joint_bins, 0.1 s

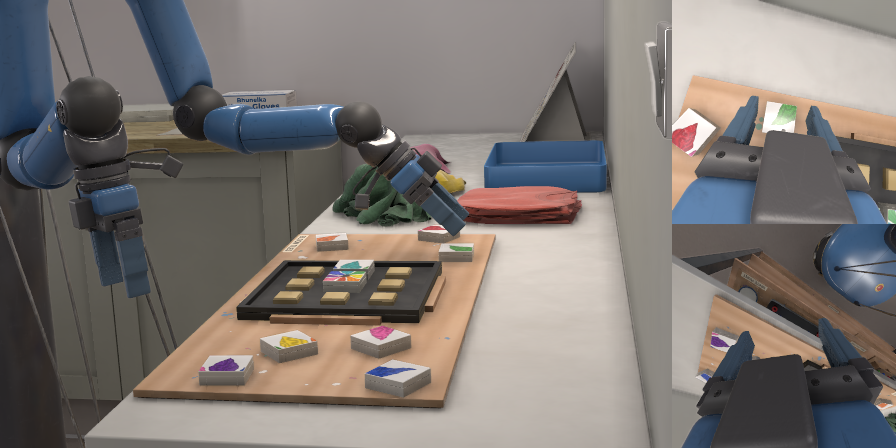R joints 46 -13 127 4 -110 93, 282 -402 107, 10 0 -99, -67 74 -7, 94. L joints -18 14 80 -17 -53 25, 655 83 76, 69 2 -72, 3 -100 0, 70. Torso joints 751. Base. Camera 842 -1639 459, -21 95 -22, 98 21 -5

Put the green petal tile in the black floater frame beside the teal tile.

128 128 128 128 128 128 255 128 128 122 127 133 130 190 128 128 128 128
